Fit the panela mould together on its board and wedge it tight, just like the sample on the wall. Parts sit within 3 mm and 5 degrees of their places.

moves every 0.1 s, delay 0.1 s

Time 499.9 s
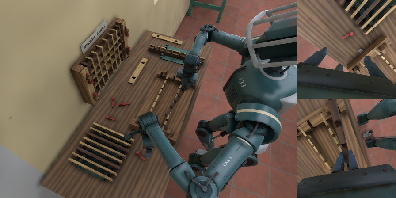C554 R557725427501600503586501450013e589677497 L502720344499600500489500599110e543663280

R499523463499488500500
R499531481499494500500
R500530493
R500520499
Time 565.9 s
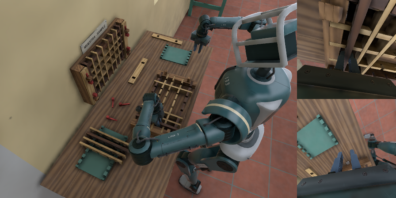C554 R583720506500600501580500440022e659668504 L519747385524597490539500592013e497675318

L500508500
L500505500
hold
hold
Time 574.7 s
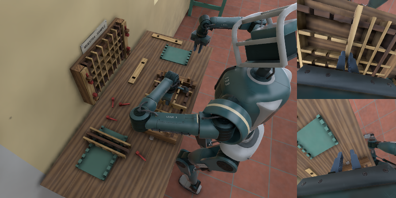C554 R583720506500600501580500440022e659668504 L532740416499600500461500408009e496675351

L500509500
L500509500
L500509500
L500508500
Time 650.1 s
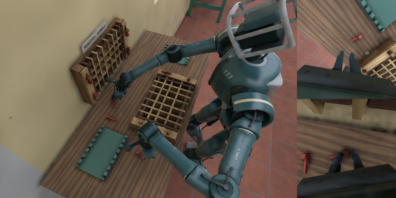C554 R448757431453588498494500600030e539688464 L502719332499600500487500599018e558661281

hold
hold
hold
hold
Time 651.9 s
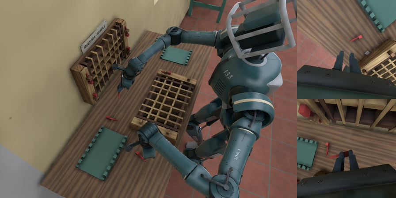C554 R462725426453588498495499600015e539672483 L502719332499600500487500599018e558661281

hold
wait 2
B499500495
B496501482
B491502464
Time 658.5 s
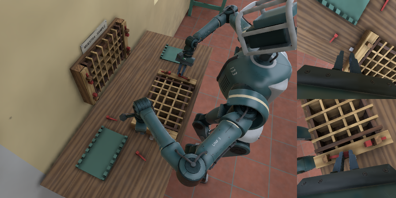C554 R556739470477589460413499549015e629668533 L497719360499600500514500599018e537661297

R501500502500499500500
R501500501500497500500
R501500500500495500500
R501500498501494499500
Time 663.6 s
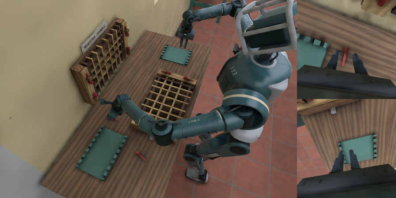C554 R562720516500600501407500536019e636659533 L447749401455588514530500596040e518678338

L496508501
L491516502
L490520503
L491517502
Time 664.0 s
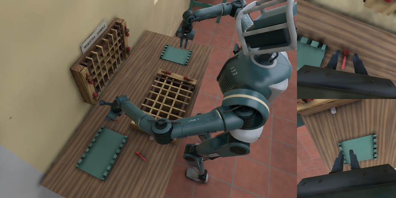C554 R562720516500600501407500536019e636659533 L445753401455588514530500596040e518680340

L495510502
hold
L500500500500500501500
L500500499500500501460
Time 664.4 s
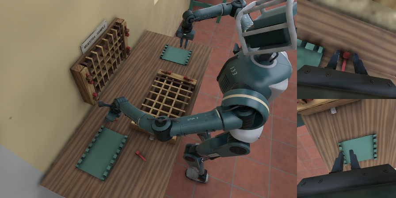C554 R562720516500600501407500536019e636659533 L443756402455588514530500596040e518683344

hold
hold
hold
hold
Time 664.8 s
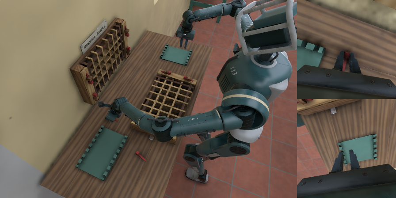C554 R562720516500600501407500536019e636659533 L443757402454588514530500596016e518683344

hold
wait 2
L500483500
L500465500
R500500500 L499446501
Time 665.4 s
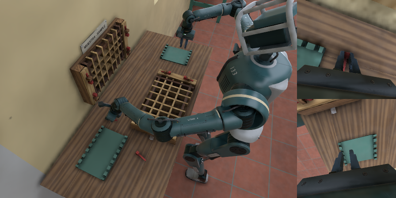C554 R562720516500600501407500536019e636659533 L443755402454588514530500596015e518682343

L501439500500498499500
L508438496500489499500
L516447491500479500500e498469490
L523464488499468500500
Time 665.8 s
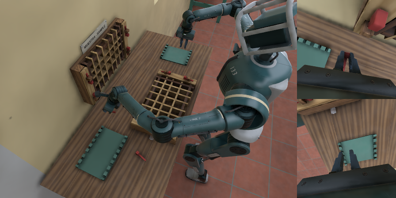C554 R562720516500600501407500536019e636659533 L444731401454588512524500597015e517670337

L528482485499462499500
L531494484500459500500
L531499484500458500500
L532501485500457500500
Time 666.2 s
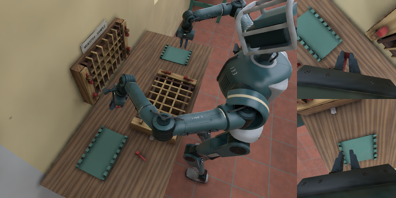C554 R562720516500600501407500536019e636659533 L455720395454588488474499597015e517663336

L533501486500458500500
L535501485499458500500
L535501486499458499500
L535502487500458499500e499498506
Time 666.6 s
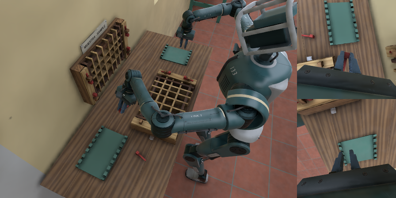C554 R562720516500600501407500536019e636659533 L468720389468588465424499565015e516664340

Re501500500 L535502487500458499500e500486503
Re501500500 L536501488500458500500e500478501
L536500489500458500500e501475500
Re500498500 L535500490500458500500e502481495
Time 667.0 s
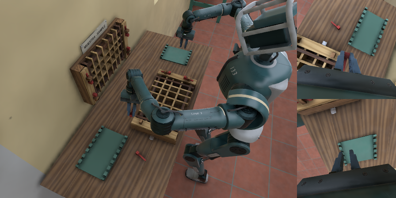C554 R562720516500600501407500536019e636659533 L483721383493588453401499511015e516660341

L535500490500458499500e503493486
L535500490501458499500
L534502491501459499500
L534506493500459500500
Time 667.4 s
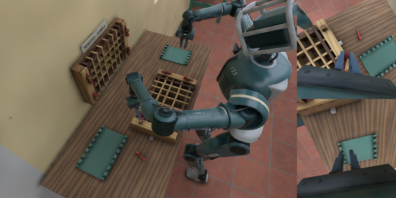C554 R562720516500600501407500536019e636659533 L498721379521588458411499454015e517655336

L531513494500463500500
L521524496500474499500
L511534498500486499500
L503538499500494500500
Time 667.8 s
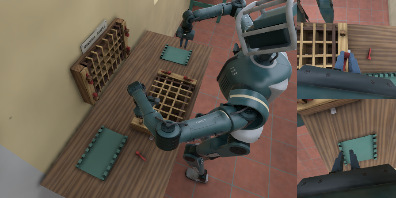C554 R562720516500600501407500536019e636659533 L510726376538589474445500417015e520659325

L500534500
L500520500
hold
hold
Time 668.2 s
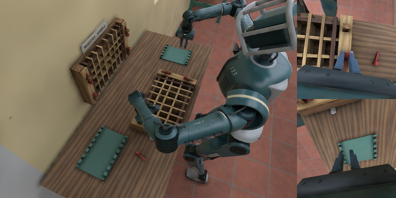C554 R562720516500600501407500536019e636659533 L511739376540588476449500414015e519665326

L500500500
L499500500
L498501501
L496501501499500499500
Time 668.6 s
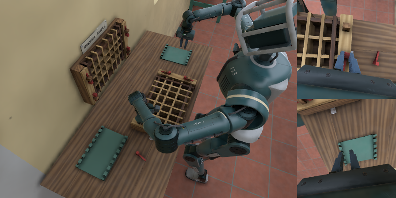C554 R562720516500600501407500536019e636659533 L510739376540589476449500414015e519665326

L495501502
L495500502
hold
L498500501
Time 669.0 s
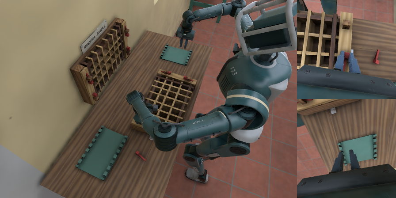C554 R562720516500600501407500536019e636659533 L508740377541588475449499414015e519666328

L498500500e500496500
L498500498
L498500498
L498500498
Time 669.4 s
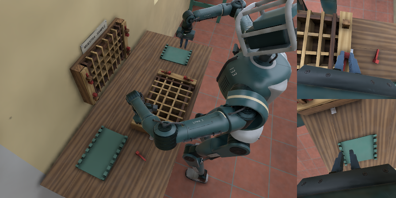C554 R562720516500600501407500536019e636659533 L508740377541588475449499414015e519665328

L499500500500498500500
L499500501500496500500
L499500503500494501500
L499500504500493501500
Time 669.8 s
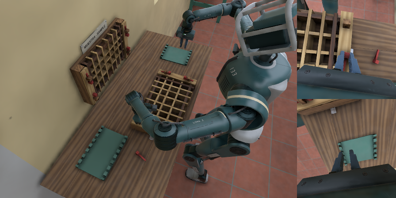C554 R562720516500600501407500536019e636659533 L508740377541588477452500413015e519665328

L499500505500492500500
L498500505500493500500
L499500504500495500500
L500500502500498500500
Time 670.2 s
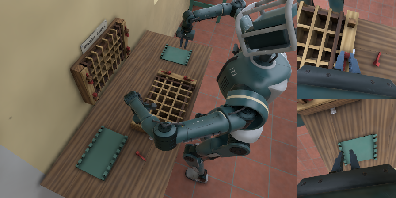C554 R562720516500600501407500536019e636659533 L507740379543588481461500408015e519665328

hold
hold
L496500501
L492500503
L489501505
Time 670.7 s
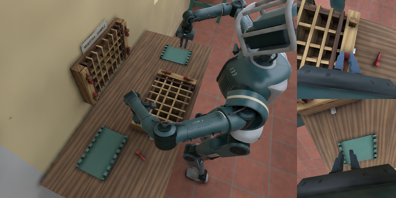C554 R562720516500600501407500536019e636659533 L506740379543588482461500408015e519666328

L488501505
L489501505
L490501504
L493500503
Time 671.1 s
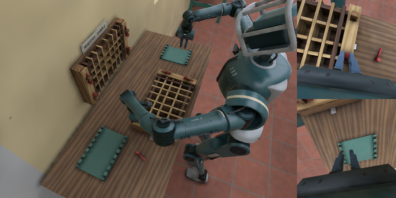C554 R562720516500600501407500536019e636659533 L502740382544588482461500408015e517666333

L496500501
hold
hold
hold
L500500500500500500511
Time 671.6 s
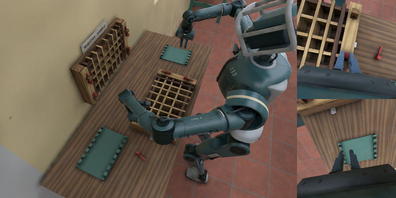C554 R562720516500600501407500536019e636659533 L500740382543588482461500408015e517667334

hold
hold
hold
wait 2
L500487500
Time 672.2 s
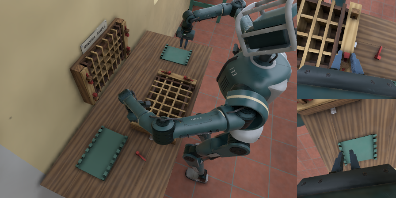C554 R562720516500600501407500536019e636659533 L500740382543588482461500408026e517667334

L499473498500500501500
L496463488502503505500
L493462475504507509514
L488474459507510514500
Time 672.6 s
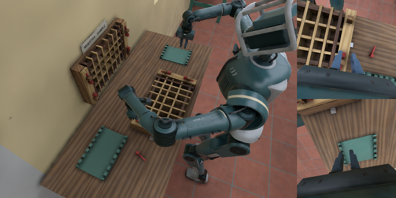C554 R562720516500600501407500536019e636659533 L499729379539590482459499409026e518662330

L485490448509513517500
L484502443511514518500
L484509446512514518500
L487521456510512514500
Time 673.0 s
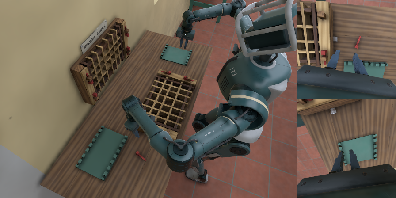C554 R562720516500600501407500536019e636659533 L493725358513599491443500418040e529658307

L491533469507509510500
L494542482504505506500e512509489
L498545492e500507500
L499540498501500501500
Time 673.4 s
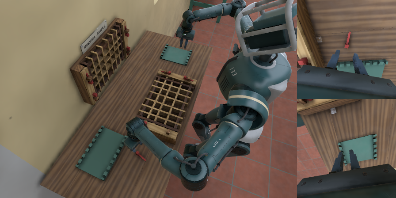C554 R562720516500600501407500536019e636659533 L489739346500600499434499425040e539663294

L500533500
L500519500
L501507500500500500500
L500500500
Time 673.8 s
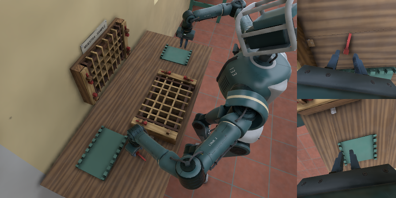C554 R562720516500600501407500536019e636659533 L489751346499600500434499425040e537666296

hold
L500501500
L500507501
L500515501500499500500
L500518500
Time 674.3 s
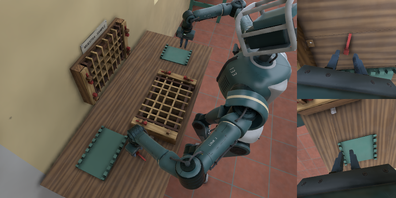C554 R562720516500600501407500536019e636659533 L489752346499600500434499425040e537666297

L500517499
L500510500
L500504500
hold
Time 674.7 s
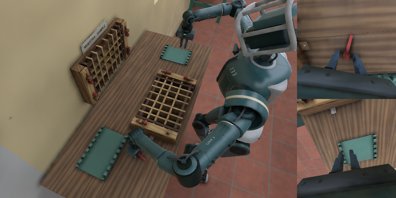C554 R562720516500600501407500536019e636659533 L489758346499600500435500424040e535668298

L500500500500500500460
hold
hold
hold
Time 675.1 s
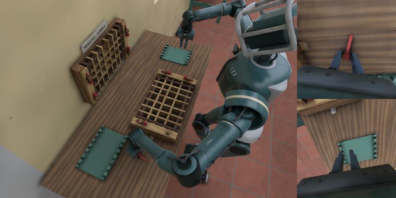C554 R562720516500600501407500536019e636659533 L489758346499600500435500424025e535668298

hold
hold
hold
hold
L500484500
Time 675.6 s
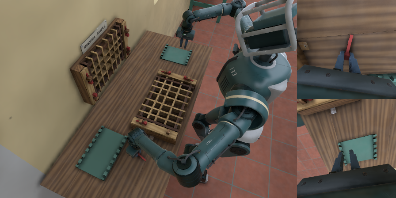C554 R562720516500600501407500536019e636659533 L489758346499600500435500424015e535668298

L500466501
L501449503
L506442507500499500500
L517452522500496499500e503486498
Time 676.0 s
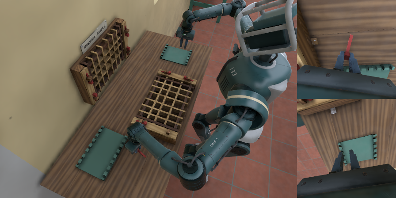C554 R562720516500600501407500536019e636659533 L490743347499600500435499424015e538665295

L529468538500494499500e494487507
L538484550499493499500e486491514
L541495553499492499500
L539505549500492499500
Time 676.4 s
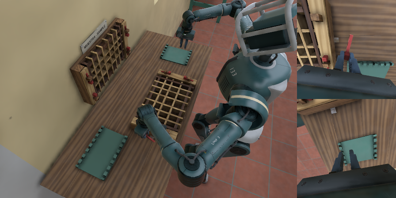C554 R562720516500600501407500536019e636660533 L502731363499600499442499419015e537660296

L532513541501494500500
L520521527501496500500
L510526513
L503519504
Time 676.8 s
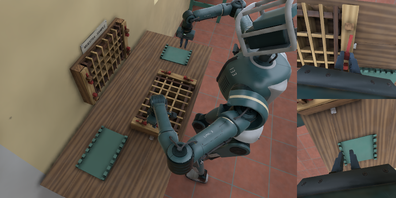C554 R562720516500600501407500536019e636659533 L513737378499600499448499414015e529661306

L501508501
hold
hold
L501501499
L503501498
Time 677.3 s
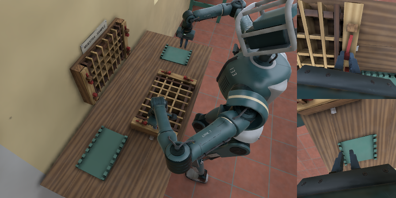C554 R562720516500600501407500536019e636659533 L514740378499600500449500414015e528663308

L504501498
L504500498
L504500498
L503500499
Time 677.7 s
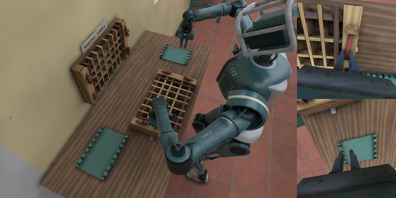C554 R562720516500600501407500536019e636659533 L515741377499600500448500414015e529664307

L502500500
L502500501
L502500502
L502500502500499499500
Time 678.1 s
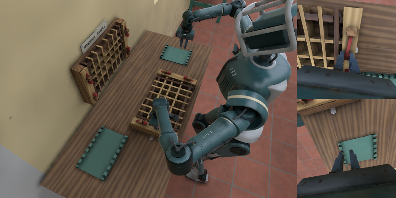C554 R562720516500600501407500536019e636659533 L516741377499600500448499414015e529664306

L502500501500497499500
L500500499500496500500
L501500497500494500500
L501500496500493500500
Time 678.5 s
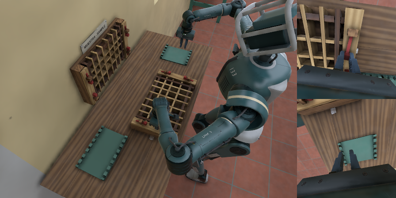C554 R562720516500600501407500536019e636659533 L516741377499600500451499413015e529664307

L502500495500492500500
L502500495500493500500
L501500497500496500500
hold
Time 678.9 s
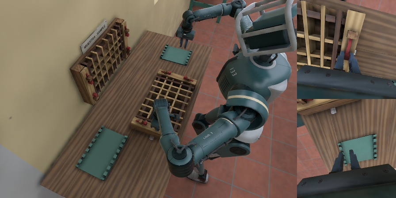C554 R562720516500600501407500536019e636659533 L517741375499600500460500408015e530664305

hold
L500500499
hold
L504500498
L508501497
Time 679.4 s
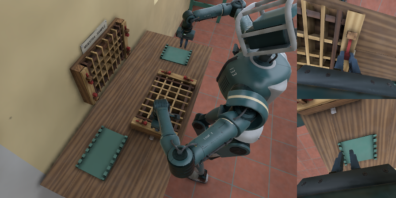C554 R562720516500600501407500536019e636659533 L517741375499600500461499408015e530664304

L511501495
L512501495e503498495
L512500495
L510500496
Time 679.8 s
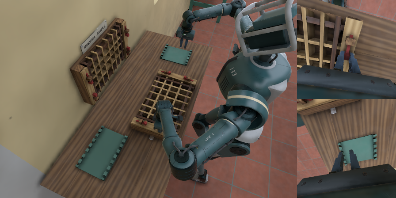C554 R562720516500600501407500536019e636659533 L521741373499600500461499408015e532664302

L507500497
hold
L502500499
hold
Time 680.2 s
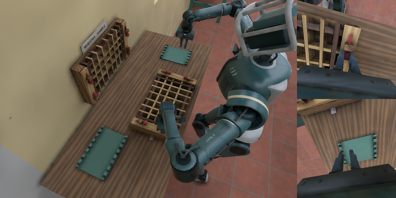C554 R562720516500600501407500536019e636659533 L524741372499600500461500408015e533664301

hold
L500500500
L500500500500500500511
hold
hold
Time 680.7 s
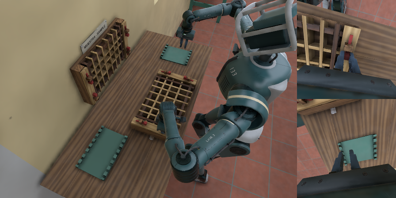C554 R562720516500600501407500536019e636659533 L524741372499600500461499408018e533664301

hold
hold
hold
L500487500
L498473499
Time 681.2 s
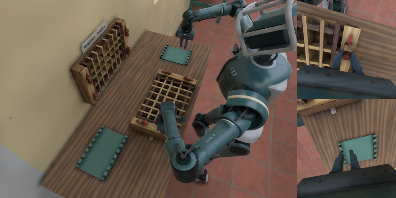C554 R562720516500600501407500536019e636659533 L524741372499600500461499408026e533664301

L490460495
L481458488500500500529
L467467480
L457481473
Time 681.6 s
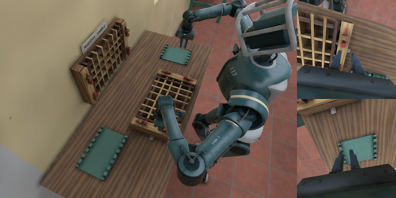C554 R562720516500600501407500536019e636659533 L519725369499600500461500408034e537660297

L451489470
L449492469e503496498
L450493470
L453493471
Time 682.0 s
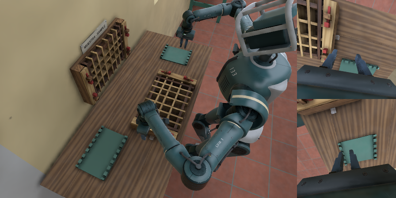C554 R562720516500600501407500536019e636659533 L499720356500600500461500408055e540659294

L461494476
L471496482
L484498491
L494499497
